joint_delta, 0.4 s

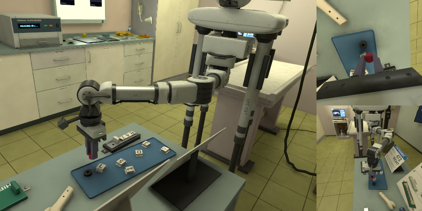R joints -12 95 93 62 84 89 145, 861 -213 69, 1 -1 -100, -25 -97 0, 22. Torso joints 640. Camera 1306 279 552, -80 -44 -41, -52 85 8

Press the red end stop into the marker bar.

R432516488729486491311489
